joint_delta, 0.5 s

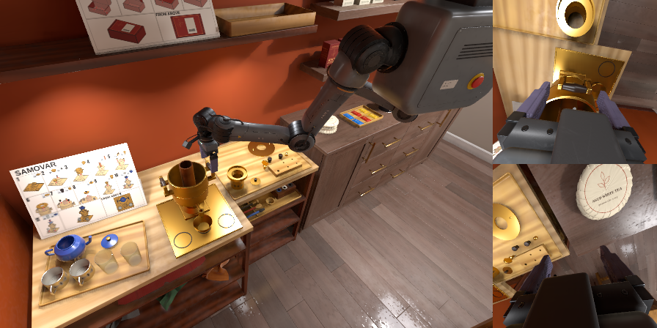R joints 18 -6 -36 87 20 -106 17, 464 1 1054, 0 0 -100, 0 -100 0, 94. L joints 10 12 74 88 -30 -104 -122, 229 674 1025, -1 0 -100, -97 -23 1, 92. Torso joints 663. Base. Camera -565 763 1732, 71 -22 -67, -28 -96 3

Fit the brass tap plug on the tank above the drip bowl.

L493459461559553477613500 B500500500
